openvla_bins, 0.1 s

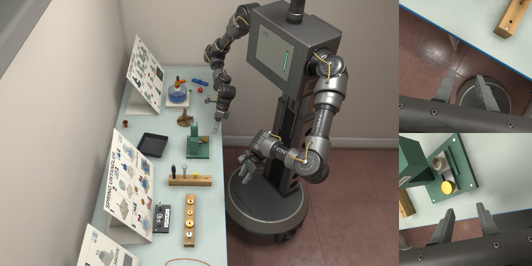R 82 -15 1906, -25 91 34, 16 -31 94, 40. L 197 199 1657, -34 73 59, -27 -68 68, 36. Base. Camera 1404, 1 -71 -71

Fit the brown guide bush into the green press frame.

128 128 128 128 128 128 92 128 128 128 128 128 128 82 128 128 128
